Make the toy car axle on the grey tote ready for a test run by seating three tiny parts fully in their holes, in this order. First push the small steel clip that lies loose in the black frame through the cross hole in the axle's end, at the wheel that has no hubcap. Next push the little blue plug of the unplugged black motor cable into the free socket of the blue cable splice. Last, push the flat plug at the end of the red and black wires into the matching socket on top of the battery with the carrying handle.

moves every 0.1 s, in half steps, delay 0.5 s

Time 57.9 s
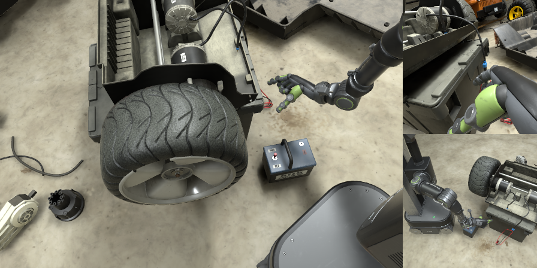C562 R542712392417553481478500597060t516498614i517599609m506550572r488546563l474544558e602617363

R482418505508496467500t500506500
R479420506507498465500t500506500
R468422507507498465500t500505500i500501500
R456428511508500467500t500504500
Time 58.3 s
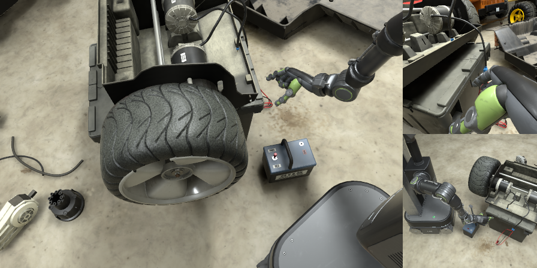C562 R540704392425563482477501597053t516504613i517596610m506550571r488546563l474544558e601605360

R441436516506500468500t500504500i500504499
R427446519506502468500
R422454519505502470500
R432464516505502475500
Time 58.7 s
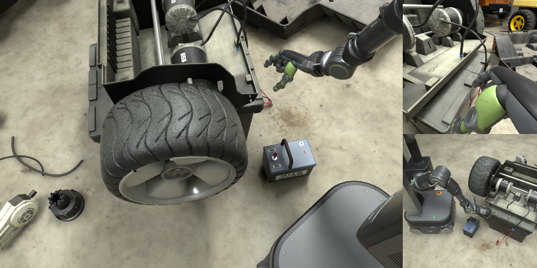C562 R537686394445582485475501597046t517510613i517595610m506550571r488546563l474544558e594583345

R454474510504502485500
R478486505503502492500
Rt500501500i500497501m500500499
Rt501517498i501483504m500500498r500500498l500500499
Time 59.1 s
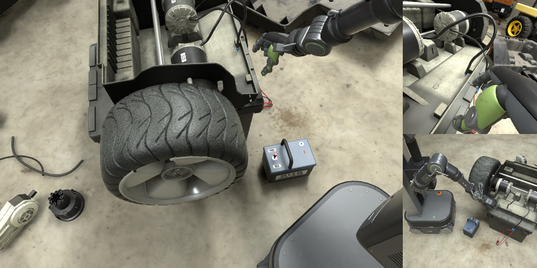C562 R525675397464593488476503597044t517514613i517599609m506550571r488546563l474544558e584579336

Rt500501500i500497501m500501500r500500501l500500501
Rt499499500i499497500r500500501l500500501
Rt499497501i499497501m500500501r500500501
Rt499498501
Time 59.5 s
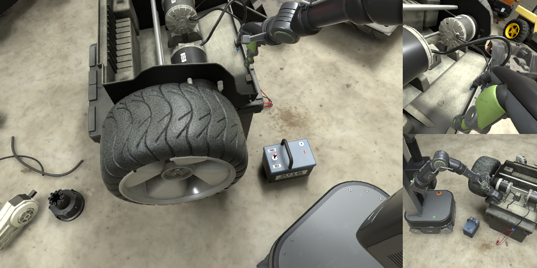C562 R517670399473596491478503597044t517515613i517599609m506550571r488546563l474544558e579580334

Rt500501500i500495501
Rt500503500l500500499
Ri499497501
Rt500503500i500496500
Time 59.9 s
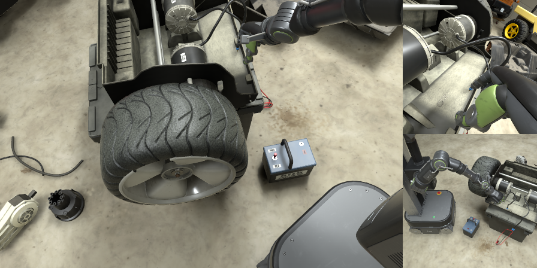C562 R517671400473596491478503597036t516519613i517591612m506550571r488546564l474544558e579580334

Rt500503500
Rt500504500i500499500
Rt500504500i500501500
Rt500504500
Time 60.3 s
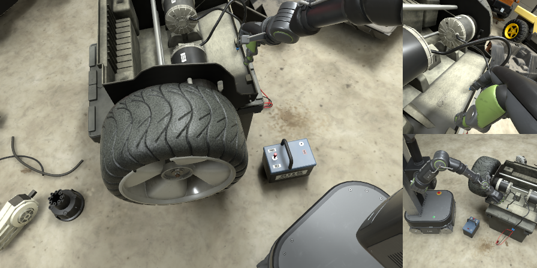C562 R517671400473596491478503597032t516520613i517586613m506550571r488546564l474544558e579580334

Rt500504500
Rt500504500
Rt500504500i500505500
Rt500504500
Rt500504500
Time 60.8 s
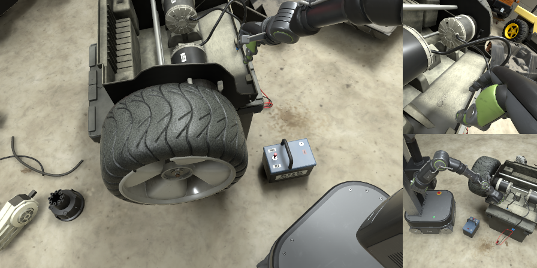C562 R517671400473596491478503597026t516525614i517583613m506550571r488546564l474544558e579580334

Rt500504500
Rt500505500i500501500
hold
Rt500504500
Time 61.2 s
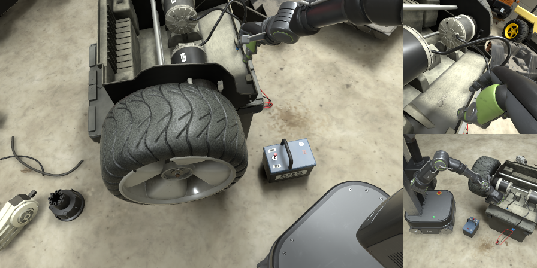C562 R517671400473596491478503597022t516529614i517585612m506550571r488546564l474544558e579580334

Rt500505500
Rt500505500
Rt500506500
Rt500505500i499500500
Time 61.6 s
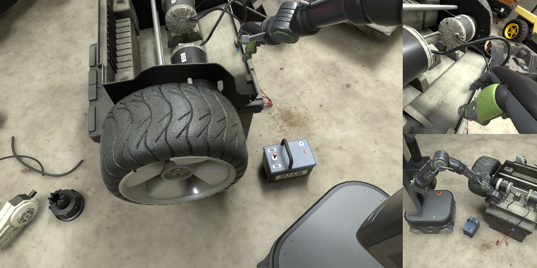C562 R517671400473596491478503597019t516534614i517588612m506550571r488546564l474544558e579580334

Rt500505499
Rt501514495i500490501m500500499r500500499
Rt505531485i503471499m500500498r500500498l500500498
Rt499500500i500497500m500501500r499500500l500500501
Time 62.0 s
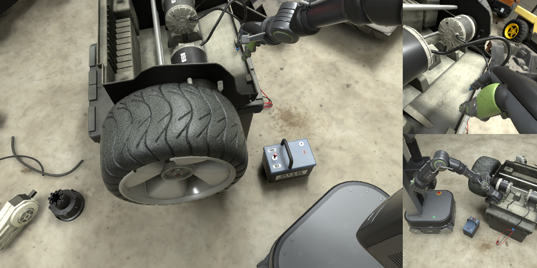C562 R517671400473596491478503597014t516539614i517588612m506550571r488546564l474544558e579580334

Rt499491503i500501500m500500501r500500501l500500501
Rt498487505i500501500
Ri499501500
Ri500499500
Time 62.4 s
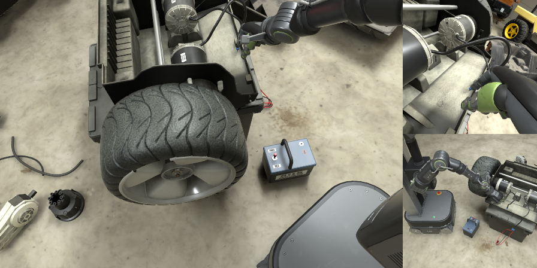C562 R517671400473596491478503597001t517550611i517583613m506550570r488546563l474544558e579580334

hold
hold
hold
hold
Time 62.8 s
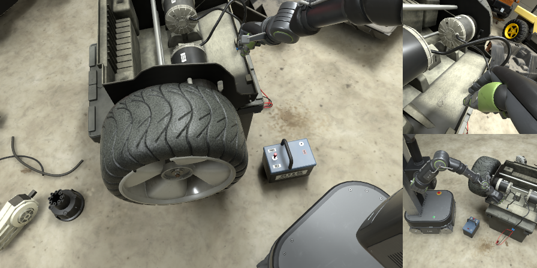C562 R517671400473596491478503597000t516547612i518576613m506550571r488546564l474544558e579580334

Rt500498501
hold
Rt502512496i501492500m500500499r500500499l500500499
Rt505530484i503474495m500500497r500500497l500500498
R498500496500498500500t500499500i500501500m500500499r500499500l500499500
R482512496501494493500i500503500m500500501r500500501l500500501
R462526495504488485500i500498500
R447536493503486480500i500501500
R447534493503486480500i499500500
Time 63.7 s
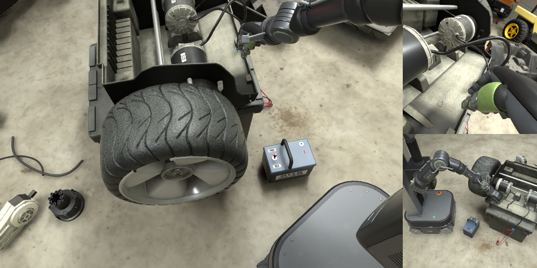C562 R517671400473596491478503597000t517550611i518572613m506550570r488546563l474544558e579580334

R466522495502490486500i501496500
R485508496i501494499
R496498497502498499500
Rt500498501
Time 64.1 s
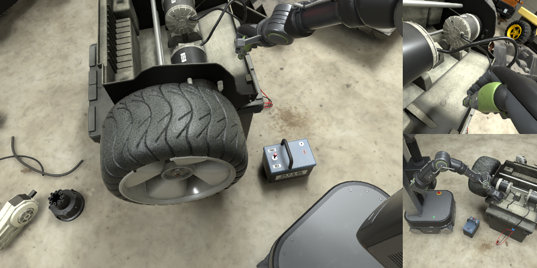C562 R513674399480598491473504596000t516547612i518569613m506550571r488546564l474544558e574585335

R502498499
Ri500502501
hold
Rt501512496i500495499m500500499r500500499l500500499
